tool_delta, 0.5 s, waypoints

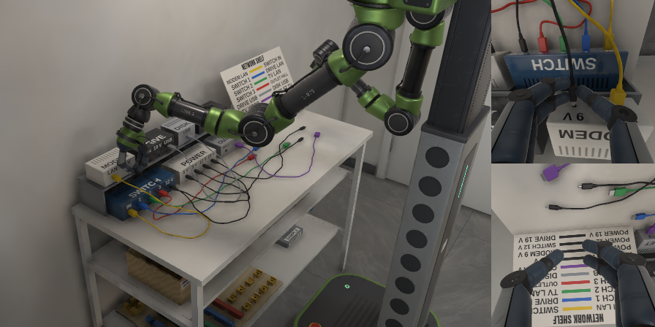R 263 793 1871, -36 90 26, -58 0 -82, 25, tips 0 -21 146, 12 20 146, -12 21 147. L -319 849 1367, 0 99 10, -69 7 -72, 6, tips 0 12 145, 12 -12 145, -12 -11 146. Base. Camera 1764, 2 51 86, 100 -3 0

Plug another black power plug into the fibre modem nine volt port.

R500500500500500500501t500500500i500500500m500500500 L487502500500500500494t500485493i500513495m500513495 B500500500
